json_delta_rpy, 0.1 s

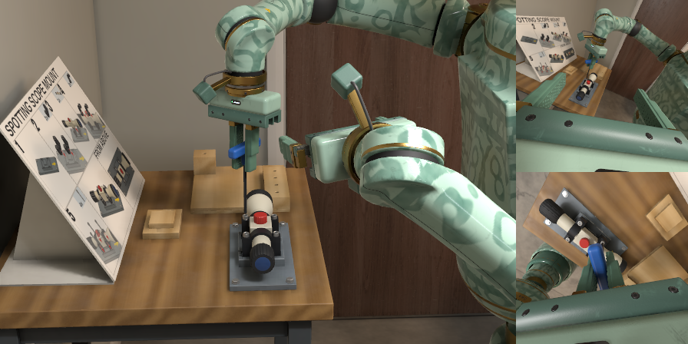R 503 -69 159, 3 3 -100, 82 -57 1, 15. L 396 285 327, 19 -96 -18, -97 -21 10, 110. Base. Camera 510 1241 666, -2 -93 -37, -100 3 -1

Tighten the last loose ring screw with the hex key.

{"right": {"position": {"x": -0.1, "y": -0.7, "z": -0.1}, "rotation": {"roll": -0.1, "pitch": 0.0, "yaw": 13.0}, "grip": 0.00}}
